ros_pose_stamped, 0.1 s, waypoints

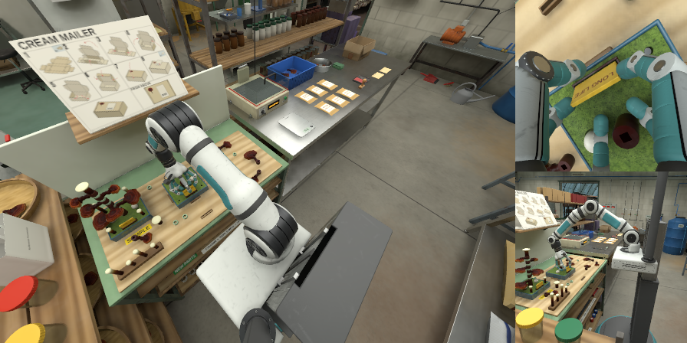R 563 40 86, -43 4 -90, 90 -8 -43, 60, tips 0 -38 147, 36 -12 146, 22 31 147, -22 31 147, -36 -12 147. Base. Camera -8 133 856, 39 -44 -81, -74 -67 0
pose: {position: {x: 0.5626, y: 0.0405, z: 0.0863}, orientation: {x: -0.720, y: -0.658, z: 0.148, w: 0.163}}
gripper: {position: 0.0599}
thumb: {thumb_x: 0.0000, thumb_y: -0.0380, thumb_z: 0.1469}
index: {index_x: 0.0363, index_y: -0.0117, index_z: 0.1461}
middle: {middle_x: 0.0221, middle_y: 0.0307, middle_z: 0.1467}
ring: {ring_x: -0.0224, ring_y: 0.0306, ring_z: 0.1468}
little: {little_x: -0.0365, little_y: -0.0116, little_z: 0.1467}
base: {forward: 0.0000, left: 0.0000, turn_left: 0.000}

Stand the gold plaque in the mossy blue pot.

pose: {position: {x: 0.5569, y: 0.0408, z: 0.0863}, orientation: {x: -0.733, y: -0.670, z: 0.083, w: 0.091}}
gripper: {position: 0.0600}
thumb: {thumb_x: 0.0000, thumb_y: -0.0385, thumb_z: 0.1470}
index: {index_x: 0.0325, index_y: -0.0117, index_z: 0.1450}
middle: {middle_x: 0.0225, middle_y: 0.0307, middle_z: 0.1470}
ring: {ring_x: -0.0222, ring_y: 0.0306, ring_z: 0.1471}
little: {little_x: -0.0325, little_y: -0.0125, little_z: 0.1456}
base: {forward: 0.0000, left: 0.0002, turn_left: 0.000}
